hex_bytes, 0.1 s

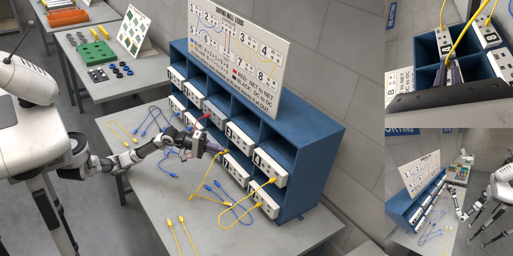R 118 902 991, 95 7 -32, -7 100 3, 11. Base. Camera 1173, 0 62 78, 100 0 0

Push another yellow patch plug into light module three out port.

7EC8077F97FA7EE803FFF8057FF7FF
